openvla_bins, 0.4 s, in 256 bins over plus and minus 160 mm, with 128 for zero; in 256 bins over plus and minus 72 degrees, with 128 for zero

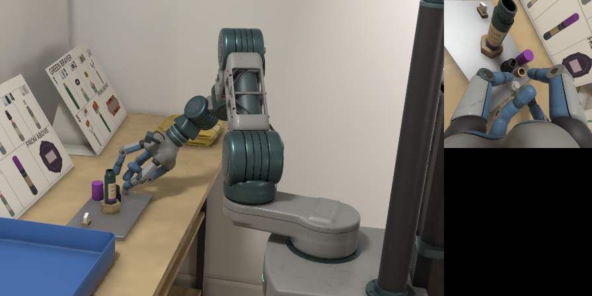R -243 83 1734, -74 66 14, -15 -35 92, 34, tips 0 -26 158, 38 0 158, 0 26 158, 24 0 117. Base. Camera 761, 5 -93 -36

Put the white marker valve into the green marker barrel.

126 131 130 128 128 128 53 128 128 128 128 128 128 128 128 128 128 128 122 128 128 128
